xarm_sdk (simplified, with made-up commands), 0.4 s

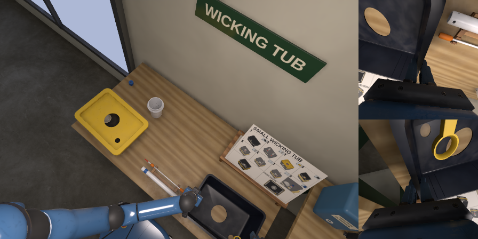R 536 -474 830, 42 13 -90, -4 99 13, 16. L 523 -110 832, 43 -10 -90, -4 99 -13, 13. Base. Camera 339 -33 2045, 35 20 -91, 62 -78 6
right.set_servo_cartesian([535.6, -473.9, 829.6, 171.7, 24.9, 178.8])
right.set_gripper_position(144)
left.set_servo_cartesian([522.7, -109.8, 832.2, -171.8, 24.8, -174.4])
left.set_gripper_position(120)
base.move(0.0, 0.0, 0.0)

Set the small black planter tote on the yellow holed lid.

right.set_servo_cartesian([527.0, -430.2, 872.7, 171.4, 24.6, 177.8])
right.set_gripper_position(1)
left.set_servo_cartesian([519.8, -65.9, 873.1, -171.7, 24.6, -175.2])
left.set_gripper_position(4)
